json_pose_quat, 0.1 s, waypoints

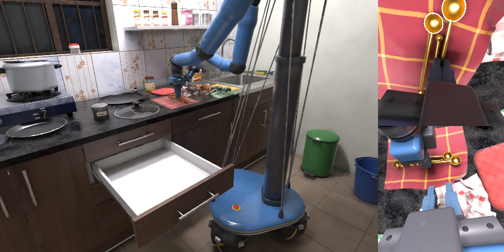R 470 -306 912, 38 56 -73, 83 -56 0, 19. L 502 -188 826, 0 0 -100, -64 -77 0, 5. Base. Camera 61 1174 1182, 25 -90 -37, -97 -25 -4
{"right": {"position": [0.470, -0.306, 0.912], "rotation": [0.171, -0.823, -0.436, -0.322], "gripper": 0.019}, "left": {"position": [0.502, -0.188, 0.826], "rotation": [0.002, -0.940, 0.340, 0.000], "gripper": 0.005}, "base": [0.000, 0.000, 0.000]}

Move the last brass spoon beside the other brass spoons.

{"right": {"rotation": [0.167, -0.826, -0.435, -0.317]}, "left": {"position": [0.502, -0.189, 0.825], "rotation": [0.000, -0.941, 0.338, 0.002]}}
